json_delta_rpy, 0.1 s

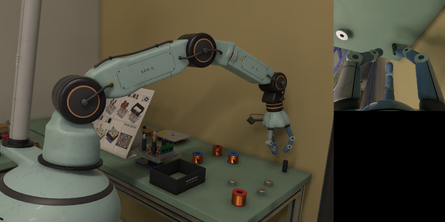R 651 -261 95, 13 -15 -98, 98 -12 15, 32, tips 0 -24 146, 20 12 147, -21 12 147. Base. Camera -478 -728 472, 72 66 -22, 68 -73 5

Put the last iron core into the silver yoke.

{"arm": {"position": {"x": 6.4, "y": -5.5, "z": -4.5}, "rotation": {"roll": 0.0, "pitch": 0.0, "yaw": -0.6}}}
